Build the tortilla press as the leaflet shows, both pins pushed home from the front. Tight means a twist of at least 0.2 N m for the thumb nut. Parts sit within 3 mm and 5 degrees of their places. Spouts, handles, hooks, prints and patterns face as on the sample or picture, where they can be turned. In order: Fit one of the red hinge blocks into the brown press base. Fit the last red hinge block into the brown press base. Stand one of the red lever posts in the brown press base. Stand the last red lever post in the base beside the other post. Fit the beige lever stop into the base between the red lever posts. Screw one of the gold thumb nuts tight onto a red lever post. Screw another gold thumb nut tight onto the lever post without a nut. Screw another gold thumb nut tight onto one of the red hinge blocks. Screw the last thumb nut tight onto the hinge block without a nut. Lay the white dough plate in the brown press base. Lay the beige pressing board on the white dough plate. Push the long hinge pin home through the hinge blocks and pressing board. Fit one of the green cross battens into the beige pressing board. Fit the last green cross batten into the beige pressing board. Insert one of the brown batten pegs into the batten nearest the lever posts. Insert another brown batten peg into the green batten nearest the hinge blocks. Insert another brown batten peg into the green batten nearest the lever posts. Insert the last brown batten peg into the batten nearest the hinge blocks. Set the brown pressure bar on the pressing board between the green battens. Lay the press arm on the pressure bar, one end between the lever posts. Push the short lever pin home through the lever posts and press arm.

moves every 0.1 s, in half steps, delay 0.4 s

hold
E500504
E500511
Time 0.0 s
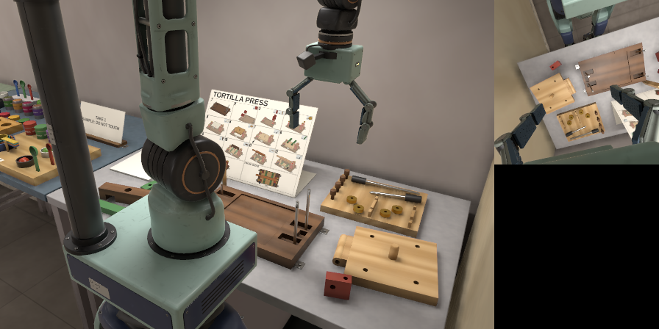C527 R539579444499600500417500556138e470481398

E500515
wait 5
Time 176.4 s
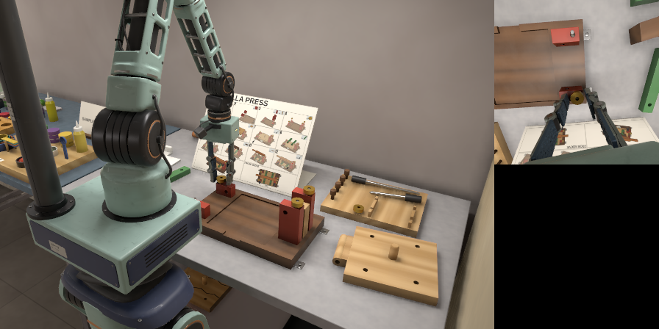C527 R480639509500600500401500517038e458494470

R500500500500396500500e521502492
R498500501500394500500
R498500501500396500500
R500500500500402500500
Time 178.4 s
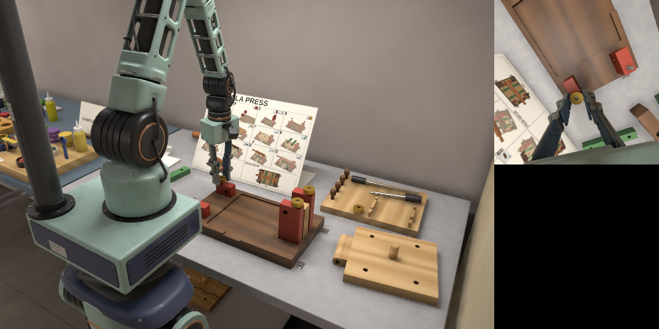C527 R480639509499600500415500447028e462494468

R501500497498602501500e469504515
R501500497498602501500
R501500497500602500500
R501500497500602500500
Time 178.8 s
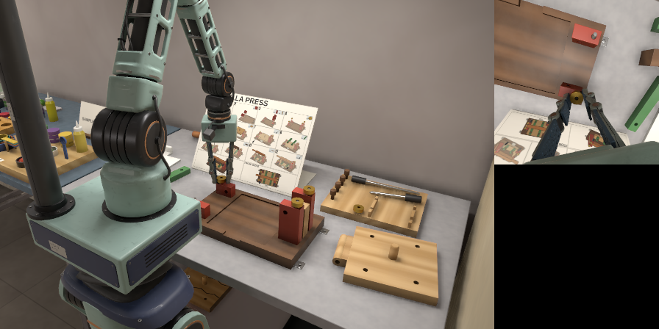C527 R480639510500600500403500523028e456494471

R501500497500602500500
R501500497500606500500
R501500497500604500500
R501500497500600500500
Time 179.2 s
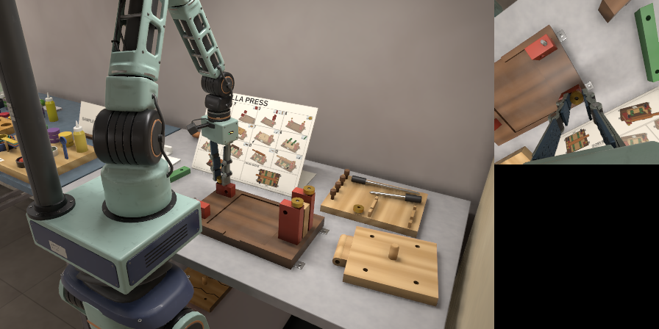C527 R480639510500600500446500584028e449495474

R501500497500602500500e464510518
R501500497500604500500
R501500497500604500500
R501500497500602500500
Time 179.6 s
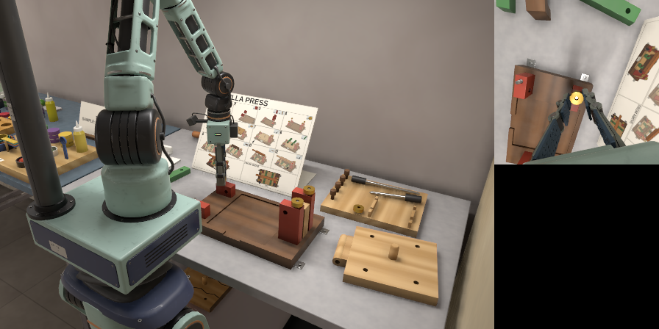C527 R480639510500600499522501597028e442497477

R501500497500604500500
R501500497500602500500
R501500497499602498500
R501500497497596499500e458526520
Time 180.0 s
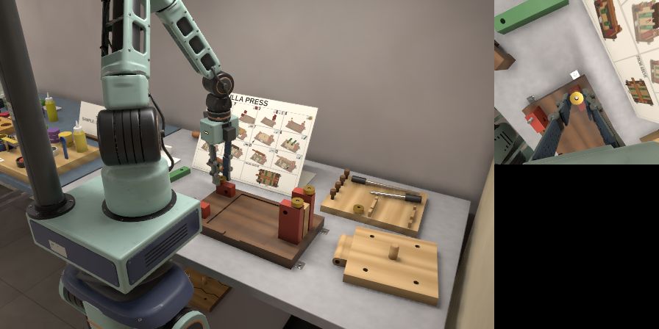C527 R480639510499600500585501553028e435500480

R501500497498560501500
R501500497500520500500
hold
hold
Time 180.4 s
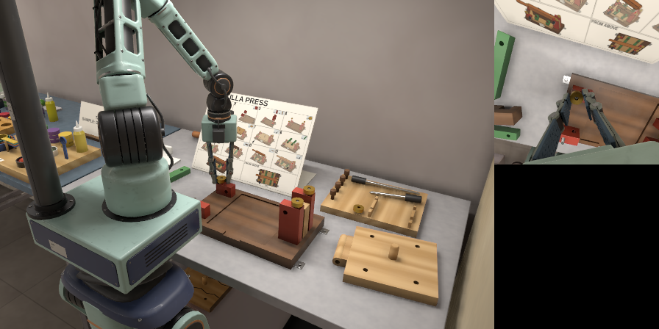C527 R480639510500600500598500479028e427504484

R501500497500494500510
R501500497500484500500
R501500497500448500500
R500500500500412500500
